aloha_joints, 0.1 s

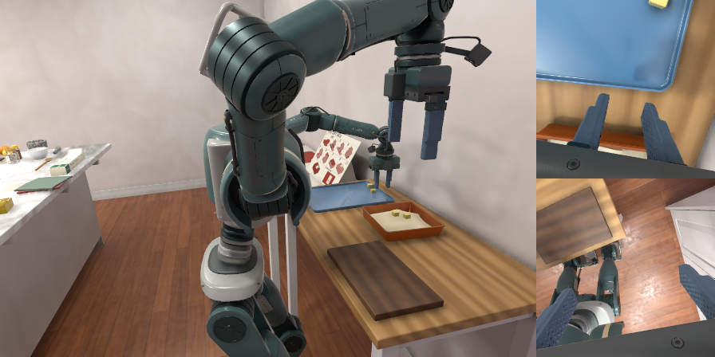R joints 6 135 28 106 -35 102 -148, 294 -295 433, 0 0 -100, 0 -100 0, 110. L joints 99 51 -113 73 -80 77 111, 541 376 87, 0 0 -100, 100 2 0, 36. Torso joints 437. Base. Camera 36 -797 563, 3 94 -33, 100 -5 -5
[1.736, 0.884, -1.973, 1.276, -1.389, 1.343, 1.941, 0.33, 0.110, 2.365, 0.495, 1.853, -0.612, 1.784, -2.578, 1.00, 0.437, 0.000, 0.000, 0.000]

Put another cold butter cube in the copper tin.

[1.704, 0.918, -1.959, 1.142, -1.386, 1.346, 1.746, 0.33, 0.110, 2.364, 0.495, 1.853, -0.612, 1.784, -2.578, 1.00, 0.437, 0.000, 0.000, 0.000]
